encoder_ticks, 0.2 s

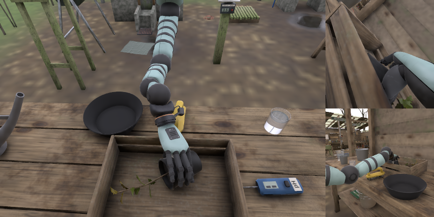R joints 4 69 44 -33 -50 -6, 840 58 61, 46 -6 -89, 75 56 35, 96, tips 15 -24 117, 26 110 123, 5 115 121, -17 114 117, -41 109 98. Torso joints 41. Base. Camera 1127 55 624, -69 -7 -72, -7 100 -4
2095,2828,2551,1677,1480,1975,96,15,-24,117,26,110,123,5,115,121,-17,114,117,-41,109,98,41,0,0,2048

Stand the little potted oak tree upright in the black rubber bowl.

2123,2877,2434,1595,1558,2020,96,15,-21,118,26,114,120,5,114,121,-17,114,118,-41,109,98,41,0,0,2048
